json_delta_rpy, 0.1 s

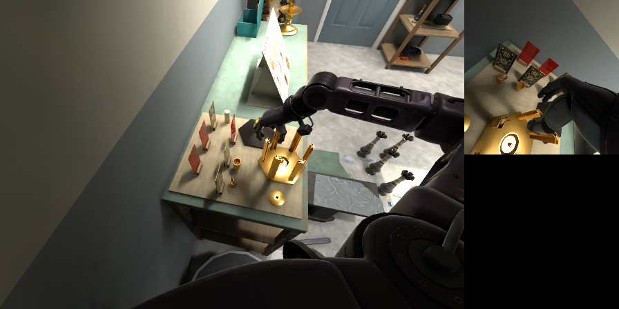R 421 -244 181, -7 -9 -99, 67 73 -12, 44, tips 13 11 104, 20 69 105, 5 67 105, -8 34 56, -18 33 51. Base. Head -18 56. Camera 118 -25 624, 53 -17 -83, -31 -95 0

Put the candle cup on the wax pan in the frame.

{"arm": {"position": {"x": 0.7, "y": 7.1, "z": -3.0}, "rotation": {"roll": 0.2, "pitch": -0.3, "yaw": -3.2}, "grip": 0.49}}
